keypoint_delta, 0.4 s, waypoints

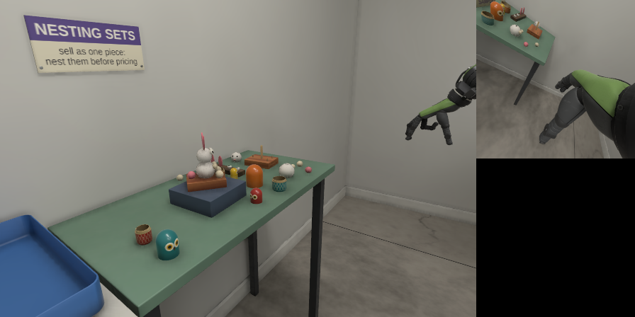R 630 243 912, 0 100 0, -65 0 76, 96, tips 15 -12 123, 23 106 124, 6 106 125, -10 39 71. Base. Camera 376, -1 29 96, 100 5 0

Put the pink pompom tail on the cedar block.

R497507487487500514511499486t500514501i500485501m500487500r500501495
